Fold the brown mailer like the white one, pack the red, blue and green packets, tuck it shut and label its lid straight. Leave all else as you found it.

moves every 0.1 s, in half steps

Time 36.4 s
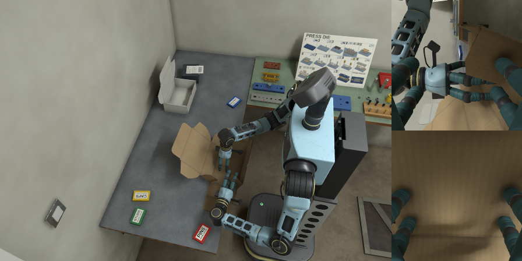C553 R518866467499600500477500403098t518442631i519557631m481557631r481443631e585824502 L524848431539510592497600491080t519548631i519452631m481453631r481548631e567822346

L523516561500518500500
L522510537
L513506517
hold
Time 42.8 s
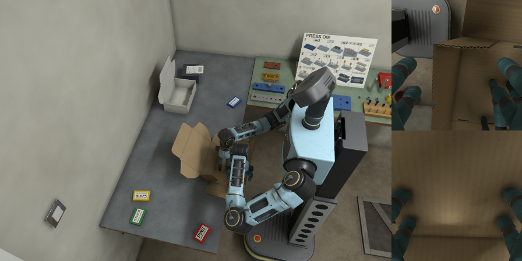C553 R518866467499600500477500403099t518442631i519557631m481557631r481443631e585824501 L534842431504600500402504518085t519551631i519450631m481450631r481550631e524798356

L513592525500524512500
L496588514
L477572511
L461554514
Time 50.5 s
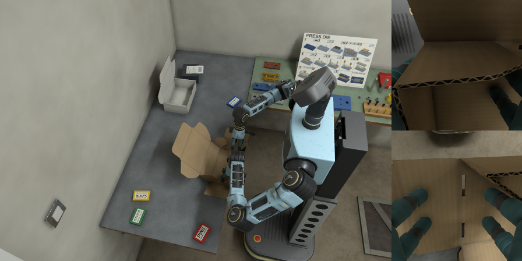C553 R536859487495598480472480406058t518462631i519536631m481538631r481462631e602806540 L526866437495600501404495528075t519549631i519457632m481456632r481548631e528804361

R501500456 Lt500493500i500506499m500506499r500488500
R505500477i500503500
Lt500495501i500502500m500501500r500491501
Lt500496501i500501500m500499500r500492501
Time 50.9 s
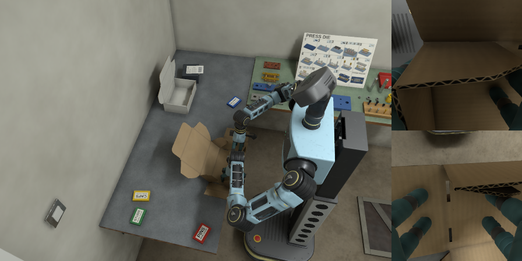C553 R536859481494598480472480406060t518462631i519538631m481538631r481462631e600808537 L526866438495600501404495528073t519548631i519459631m481459631r481547630e528804361

Li500499500m500498500r500493501
Lt500497501m500498500r500494501
Li500499500m500498500
Li500499500m500498500
Lt500498500r500495501
R501500498 Li500499500
R502498497i500501501 Lm500499500
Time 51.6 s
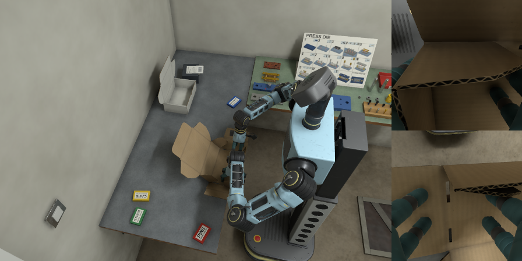C553 R536859481494598480472479406060t518462631i519538631m481538631r481462631e601808537 L526867437495600501404495528075t519549630i519458631m481456631r481548630e528804361

Li500499500
R501500498
hold
hold
Re508510491
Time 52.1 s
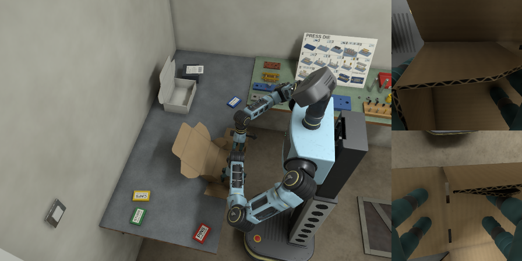C553 R536859481494598480472479406061t518462631i519539632m481538631r481462631e601808537 L526867437495600501404495528076t519549630i519457631m481455631r481548630e528804361

Ri500500499e518528471
Re527542453 Lm500499500r500495501
R499500506e532544449 Lt500498501
R497496543i500500499e530518478
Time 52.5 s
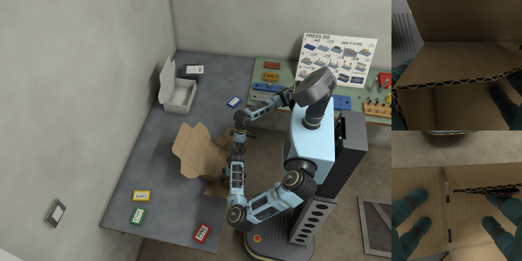C553 R536859481494598480472479406060t518462631i519539631m481538631r481462631e604814531 L526867437495600501404495528076t519549630i519457631m481455631r481548630e528804361

R496492582e533488516
R510488602489500503500i500499500e557460545
R528484599474500508500
R544484577464502513500
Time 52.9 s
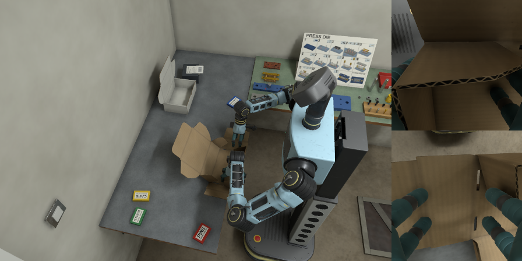C553 R538858495493596474472473408060t518462631i519538631m481538631r481462631e613809536 L526866437495600501404495528076t519549630i519457631m481454631r481548630e528804361

R552486556459504517500
R555490532457506516500
R559494515457508516500e601468480
R560498506457508516500
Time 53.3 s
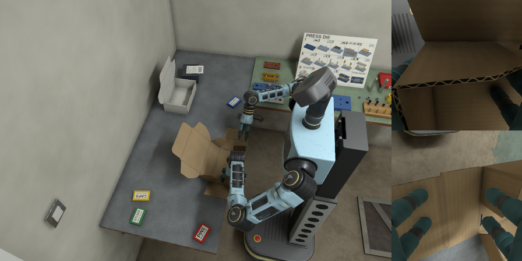C553 R546855502485587454473451417059t518462631i519538631m481538631r481462631e631800538 L526866437495600501404495528076t519549630i519457631m481454631r481548630e528804361

R562500503456510518500
R562502503456510518500
R562504503457510516500
R555510503458508514500e549514432
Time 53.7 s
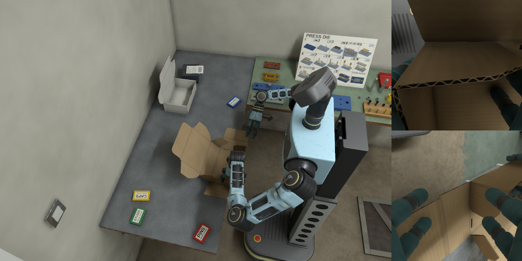C553 R557855502472568432476427436059t518462631i519538631m481538631r481462631e645799529 L526866437495600501404495528076t519549630i519457631m481454631r481548630e527804361

R547520503464506513500e531520439
R535542505470504510500
R522558506480502506500
R498564511
